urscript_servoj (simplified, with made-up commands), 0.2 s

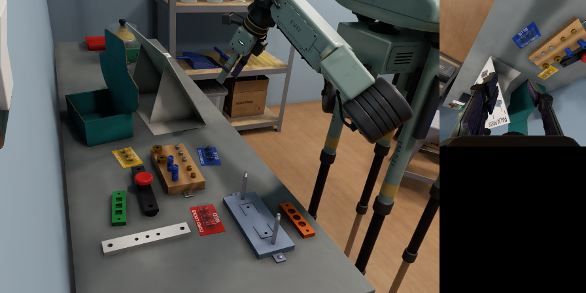R joints -62 104 46 132 59 86 -34, 531 -128 264, 23 -39 -89, 75 65 -9, 51. Torso joints 568. Base. Camera 920 764 611, -34 -79 -51, -93 35 7
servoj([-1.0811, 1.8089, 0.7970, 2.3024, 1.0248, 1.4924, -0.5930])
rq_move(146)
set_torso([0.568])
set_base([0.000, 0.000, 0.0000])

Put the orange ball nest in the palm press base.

servoj([-1.0617, 1.8470, 0.8574, 2.2796, 0.9905, 1.5899, -0.5197])
rq_move(153)
set_base([0.000, 0.000, 0.0001])
